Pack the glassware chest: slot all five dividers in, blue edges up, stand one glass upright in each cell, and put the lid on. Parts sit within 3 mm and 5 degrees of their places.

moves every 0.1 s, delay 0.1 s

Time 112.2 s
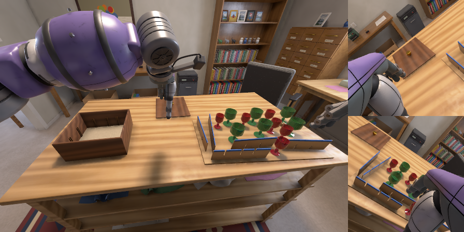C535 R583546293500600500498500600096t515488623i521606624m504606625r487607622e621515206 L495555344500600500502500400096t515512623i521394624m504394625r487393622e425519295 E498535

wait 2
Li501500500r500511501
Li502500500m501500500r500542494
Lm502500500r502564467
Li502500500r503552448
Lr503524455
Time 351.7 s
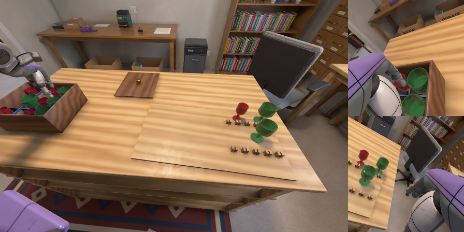C548 R600542261500600500535500594096t515488623i521606624m504606625r487607622e604512166 L382578359499600501545502411040t515491624i515416625m507456574r490459566e376533262 E520548

L572501497499513499500
L573501497499513499500
L572501497500512499500
L574501497500513499500
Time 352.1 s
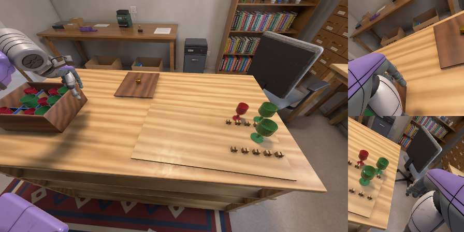C548 R600542261500600500535500594096t515488623i521606624m504606625r487607622e604512166 L412579357500600501529501404040t515491624i515416625m507456574r490459566e378531270 E520548

L573501497499513500500
L573501497499513500500
L573500497500513499500e523490541
L573500497500513499500e529487543
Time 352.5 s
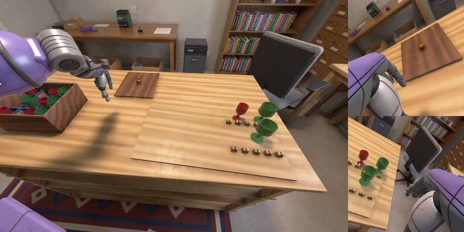C548 R600542261500600500535500594096t515488623i521606624m504606625r487607622e604511166 L442579355500600501511501401040t515491624i515416625m507456574r490459566e386528286 E520548

L573499498500513500500e534487543
L573501497499513500500e540492543
L572500497500513499500e542491539
L572501497500513499500
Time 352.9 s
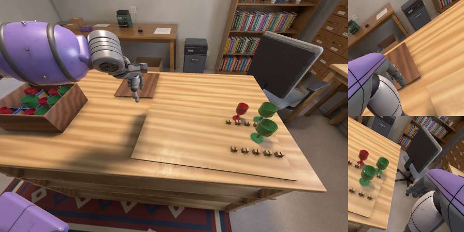C548 R600542261500600500535500594096t515488623i521606624m504606625r487607622e604512166 L473579354500600500492500400040t515491624i515416625m507456574r490459566e402523304 E520548

L571500497500512500500
L572500496500512500500
L571500497500513499500e554496524
L573501497500513499500e557495520
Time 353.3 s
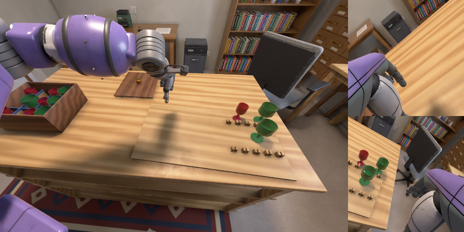C548 R600542261500600500535500594096t515488623i521606624m504606625r487607622e604511166 L502579352500600500474500403040t515491624i515416625m507456574r490459566e425522316 E520548

L572500497500513499500
L573500497500513500500
L572499497501513500500
L571500497501512499500e562504501
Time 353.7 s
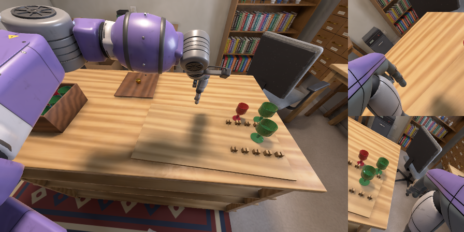C548 R600542261500600500535500594096t515488623i521606624m504606625r487607622e604512166 L533579351499600499457499410040t515491624i515416625m507456574r490459566e450522321 E520548

L572500498501512499500e561502495
L568501498500512499500e561505491
L561501498500511499500e554507487
L548503499501509499500
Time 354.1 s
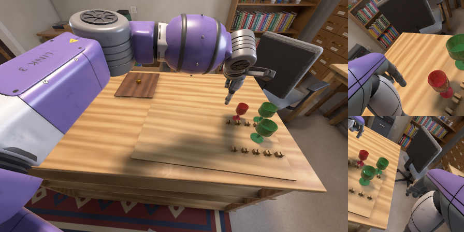C548 R600542261500600500535500594096t515488623i521606624m504606625r487607622e604512166 L559580349499600499444499417040t515491624i515416625m507456574r490459566e470523319 E520548

L529506500501505499500
L513509501501503500500
L504505502
hold
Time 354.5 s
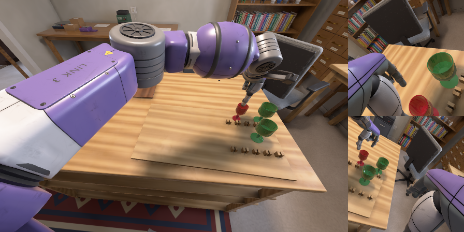C548 R600542261500600500535500594096t515488623i521606624m504606625r487607622e604512166 L573582349499600500436500423040t515491624i515416625m507456574r490459566e484527314 E520548

hold
hold
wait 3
L499500500
hold
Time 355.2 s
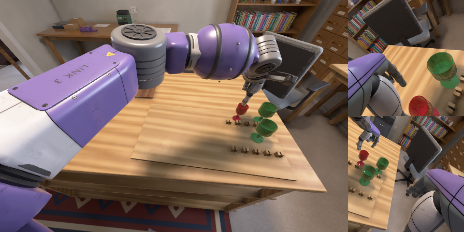C548 R600542261500600500535500594096t515488623i521606624m504606625r487607622e604512166 L573582349500600500436500423040t515491624i515416625m507456574r490459566e484527314 E520548

hold
hold
Lt500495500i500505500
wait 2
Lt500497500i500503500
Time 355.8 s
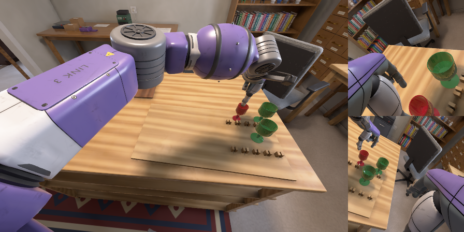C548 R600542261500600500535500594096t515488623i521606624m504606625r487607622e604512166 L573582349500600500436500423034t515487624i515420625m507456574r490459566e483527314 E520548

Lt501493500i501508500m500500498r500500498
Lt501500500i500501500m499500500r500500501
L500504500t500501500i500498500m500500501
L500510500
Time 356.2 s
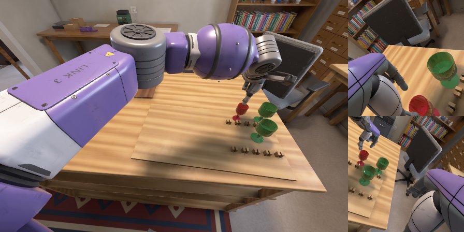C548 R600542261500600500535500594096t515488623i521606624m504606625r487607622e604512166 L573583349500600500436500423030t515485624i515423625m506456574r490460566e483527314 E520548

L500516500
L500518500
L500518500
L500515500
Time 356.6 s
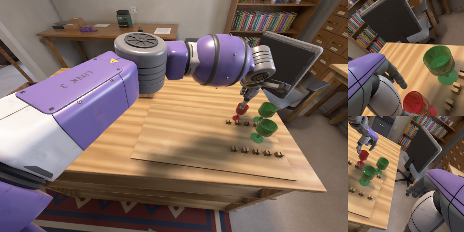C548 R600542261500600500535500594096t515488623i521606624m504606625r487607622e604512166 L573590349500600500436500423032t515486624i515421625m507456575r490459566e484532314 E520548

L500510500
L500505500
hold
hold
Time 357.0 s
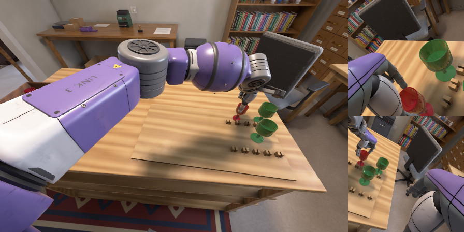C548 R600542261500600500535500594096t515488623i521606624m504606625r487607622e604512166 L573593349500600500436500423032t515486624i515421625m507456575r490459566e484533314 E520548

hold
L500500500t500495500i500505500
hold
Lt500495500i500505500
Lt500496500i500505500
Lt500496500i500505500
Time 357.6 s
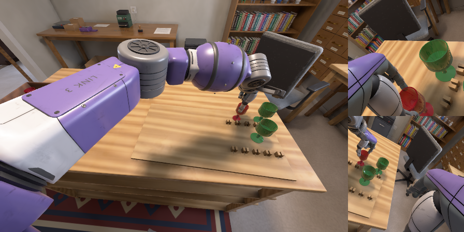C548 R600542261500600500535500594096t515488623i521606624m504606625r487607622e604512166 L573593349500600500436500423025t515481624i515426625m507456575r490459566e484533314 E520548

Lt500499500i500501500
Lt500495499i500505499m500500499r500500499
Lt501489498i501510498m500500497r500500497
Lt501487497i501512497
Lt501488498m500500497r500500497
L500495500t501487498i502513498m500500497r500500497
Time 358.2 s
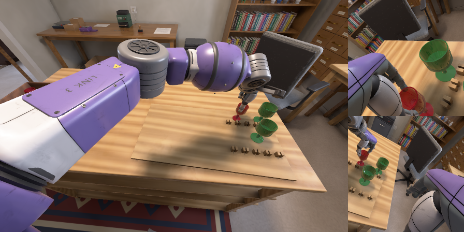C548 R600542261500600500535500594096t515488623i521606624m504606625r487607622e604512166 L573593349500600500436500423022t515479624i515428625m507456572r490459564e484533314 E520548

L500486500i502513498m500500497r500500497
L500472500m500500497r500500497e498483501
L500458500e499476501
L500447500m500500497r500499497e499472500
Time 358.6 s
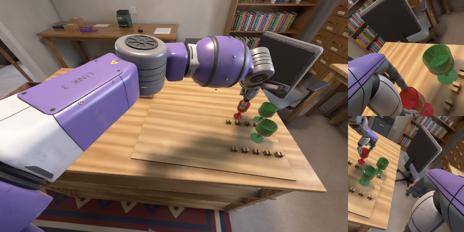C548 R600542261500600500535500594096t515488623i521606624m504606625r487607622e604512166 L573587349500600500436500423022t515479624i516428625m507456569r490459561e484530314 E520548

L499443500e498471498
L487448502m500500497r500499497e487473502
L466462507499499500500e466479509
L446479511499498500500m500499497r500499498e447487515
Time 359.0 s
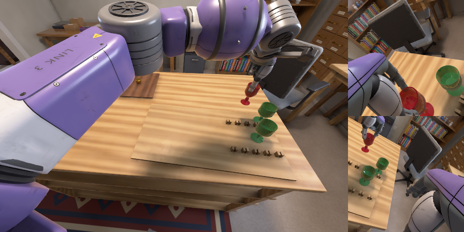C548 R600543261500600500535500594096t515488623i521606624m504606625r487607622e604512166 L569563350500600501436500423022t515479624i516428625m507456565r490458557e477517316 E520548

L436492514e438494513
L431499515500499500500e433499509
L430502514500499500500e434503504
L431502514499498501500e438504498
